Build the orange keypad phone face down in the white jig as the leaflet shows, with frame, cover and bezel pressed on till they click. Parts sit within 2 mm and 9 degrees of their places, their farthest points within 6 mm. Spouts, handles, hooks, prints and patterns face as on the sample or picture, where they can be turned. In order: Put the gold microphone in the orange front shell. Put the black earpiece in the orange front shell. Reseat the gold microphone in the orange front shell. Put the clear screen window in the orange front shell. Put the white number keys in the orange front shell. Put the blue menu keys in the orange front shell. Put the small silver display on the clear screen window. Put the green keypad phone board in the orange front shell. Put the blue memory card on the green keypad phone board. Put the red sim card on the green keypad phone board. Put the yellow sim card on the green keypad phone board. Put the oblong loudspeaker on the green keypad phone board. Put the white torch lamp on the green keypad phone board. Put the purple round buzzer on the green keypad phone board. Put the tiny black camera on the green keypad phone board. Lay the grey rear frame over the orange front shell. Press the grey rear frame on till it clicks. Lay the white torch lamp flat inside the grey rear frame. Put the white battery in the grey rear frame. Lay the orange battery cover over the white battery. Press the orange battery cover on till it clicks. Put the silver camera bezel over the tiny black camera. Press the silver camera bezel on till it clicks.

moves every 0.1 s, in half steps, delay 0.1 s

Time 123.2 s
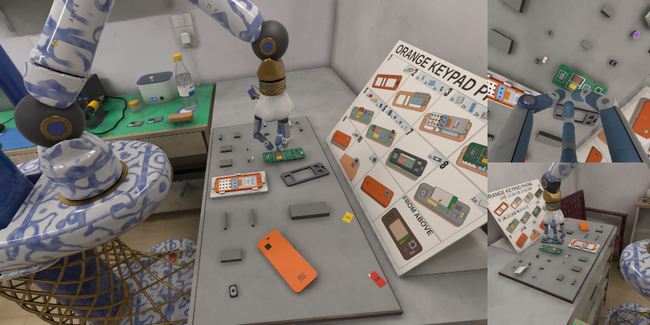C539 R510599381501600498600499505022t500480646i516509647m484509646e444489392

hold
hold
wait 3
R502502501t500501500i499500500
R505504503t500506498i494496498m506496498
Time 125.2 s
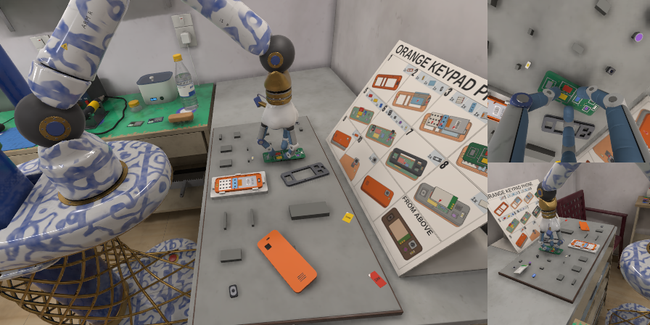C539 R514607385501600498600499506030t500477647i520511647m480511646e449495394

R500504500
R498504500
hold
R500502500
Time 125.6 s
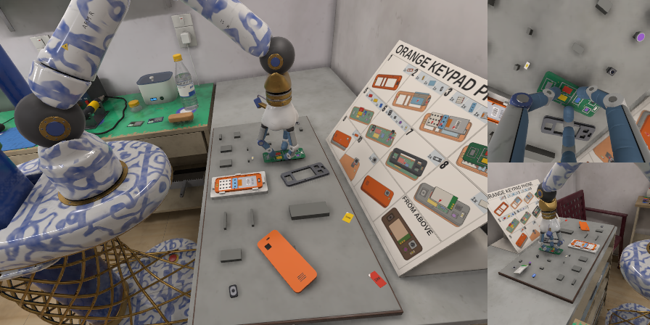C539 R514608385501600498600499506030t500477647i520511647m480511646e449495394

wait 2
Rt500505500i496498500m504498500
hold
Rt500505500i496497500m504498500
Rt500501500i498499500m502499500
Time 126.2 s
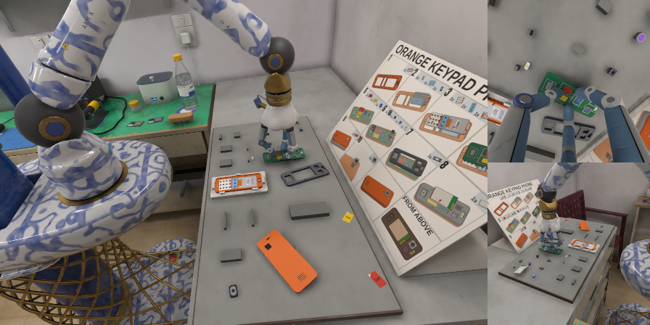C539 R514608385501600498600499506024t500480647i517510647m482510647e449495394

Rt500503498i496498498m504498498
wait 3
R500500500
hold
R500496500
R500490500
R500484500
R500480498
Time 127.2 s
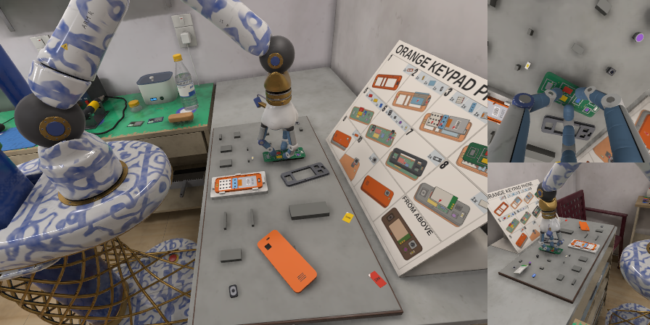C539 R514607385501600498600499506024t500480646i518510647m482510647e449495394

R497478497
R492476494
R485476487
R475478479
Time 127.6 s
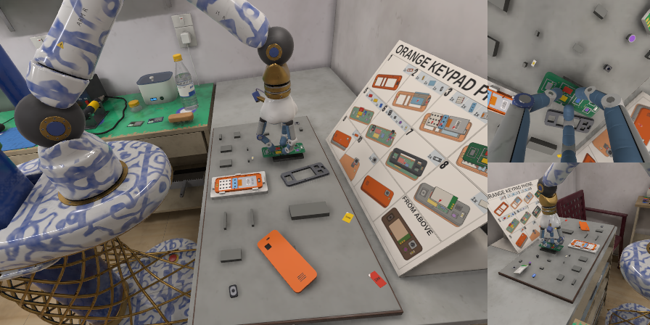C539 R513602384501600499600499506024t500480646i518510647m482510647e445491392

R463484472
R450492462
R437500451498502500500
R430506445e468472477
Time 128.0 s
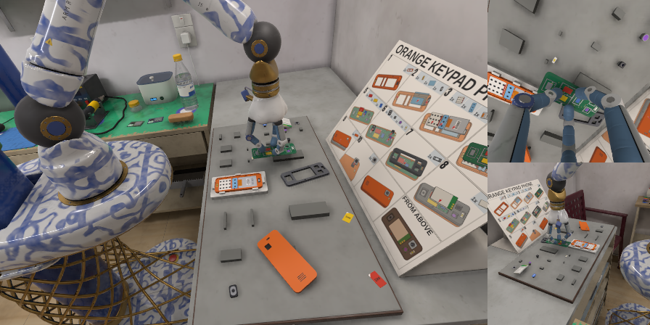C539 R503599377501600499600499506024t500480646i518510647m482510647e439484387

R430510445500502502500e472476476
R437514449
R447514457
R457514467
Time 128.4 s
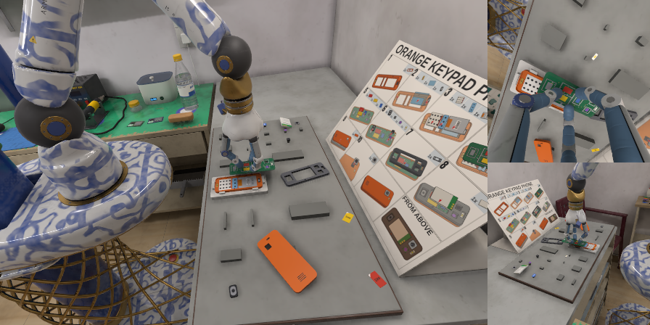C539 R488602365501600499600499505024t500480646i518510647m482510647e433479381

R470512476
R480510484
R490506492
hold
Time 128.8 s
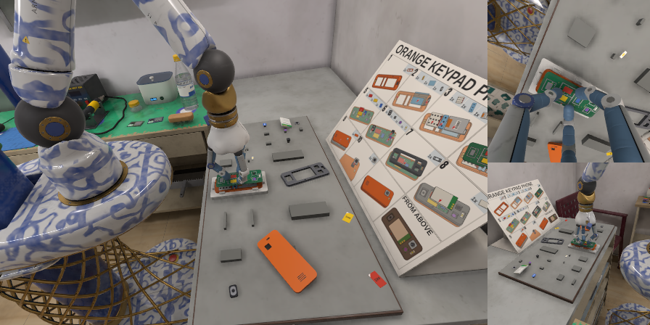C539 R482604360501600499600500505024t500480646i518510647m482510647e433478379

hold
R500500500
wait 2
R500502498
R500506498
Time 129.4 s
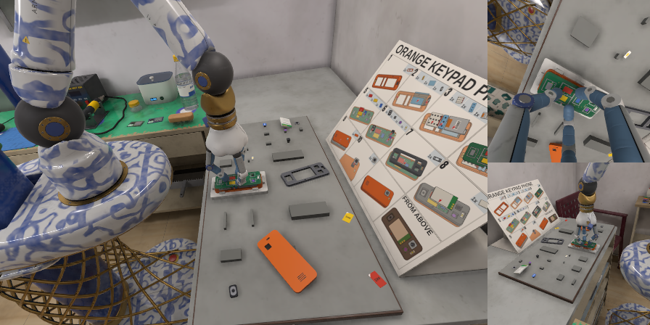C539 R482604360500600499600500505024t500480646i518510647m482510647e433478379

R500508500
R500508500
R500506500
hold
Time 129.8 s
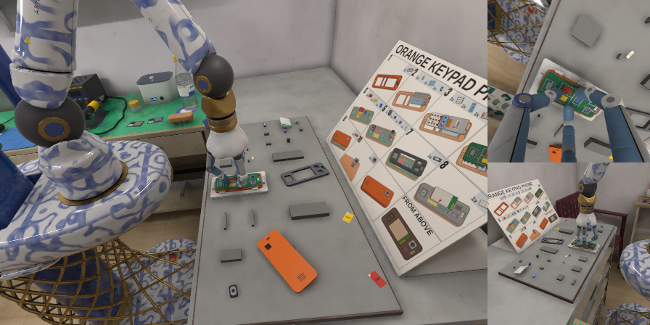C539 R482606360500600499600500505024t500480646i518510647m482510647e434479380

hold
hold
Rt500503499m503498498
Rt500501500i499499499m501499499
Rt500498500i501501500m499501500
